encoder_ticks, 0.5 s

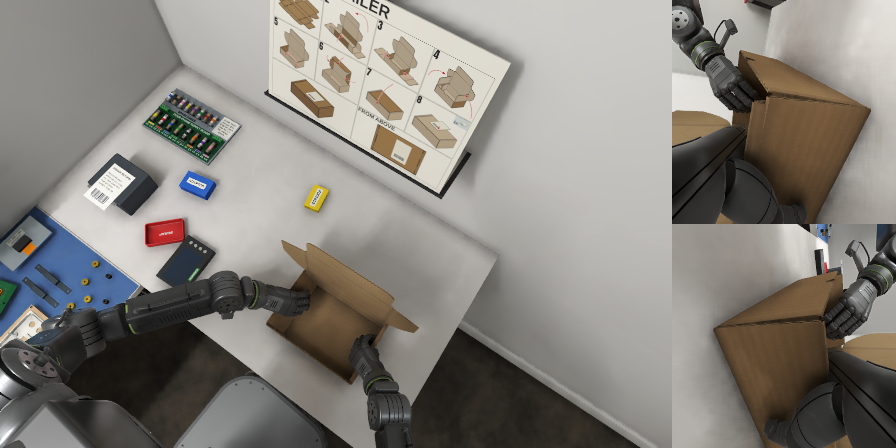R joints 16 40 -53 94 57 -25 -77, 463 -116 29, 62 2 -79, -6 100 -2, 8, tips 13 28 104, 18 48 105, 3 48 105, -10 47 103, -23 47 92. L joints 2 30 -34 100 44 -37 -74, 448 104 37, 59 3 -81, -6 100 -1, 30, tips 13 -21 104, 18 -65 105, 3 -63 105, -11 -60 103, -23 -62 92. Torso joints 834. Base. Camera 325 -120 1112, 29 23 -93, 61 -79 0
2235,2506,1441,3121,2695,1758,1173,8,13,28,104,18,48,105,3,48,105,-10,47,103,-23,47,92,2072,2388,1660,3186,2548,1632,1208,30,13,-21,104,18,-65,105,3,-63,105,-11,-60,103,-23,-62,92,834,0,0,2048

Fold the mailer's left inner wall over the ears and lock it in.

2239,2504,1439,3116,2703,1759,1168,5,13,30,104,18,47,104,3,47,105,-10,46,102,-23,46,91,2078,2373,1640,3128,2539,1684,1175,9,14,-32,101,17,-55,104,3,-56,104,-11,-55,103,-23,-59,92,833,0,0,2048
